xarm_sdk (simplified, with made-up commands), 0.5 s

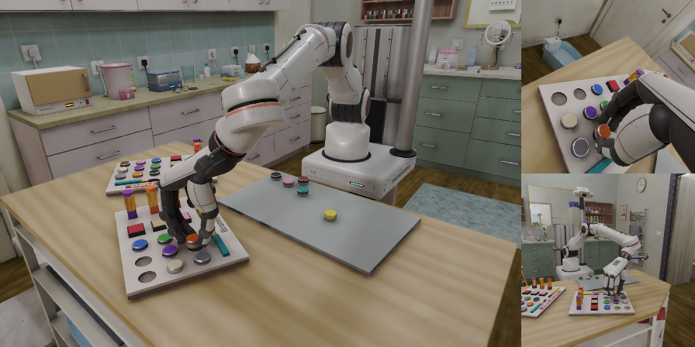R 783 49 46, 0 -1 -100, 20 -98 1, 21, tips 22 45 176, 34 88 178, 9 87 178, -14 61 79, -31 60 72. Base. Camera 1120 524 421, -69 -60 -40, -65 76 -3
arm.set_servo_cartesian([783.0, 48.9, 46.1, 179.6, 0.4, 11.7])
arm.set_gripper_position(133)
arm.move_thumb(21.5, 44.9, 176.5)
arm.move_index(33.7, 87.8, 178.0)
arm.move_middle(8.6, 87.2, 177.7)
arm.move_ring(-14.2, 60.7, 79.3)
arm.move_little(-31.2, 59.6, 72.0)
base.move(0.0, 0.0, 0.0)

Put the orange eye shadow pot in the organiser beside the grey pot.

arm.set_servo_cartesian([781.6, 49.7, 43.7, 179.6, 0.4, 11.7])
arm.set_gripper_position(42)
arm.move_thumb(22.5, 56.8, 173.5)
arm.move_index(32.7, 82.2, 175.9)
arm.move_middle(8.3, 81.5, 175.2)
arm.move_ring(-14.7, 60.6, 79.6)
arm.move_little(-30.5, 59.6, 71.9)
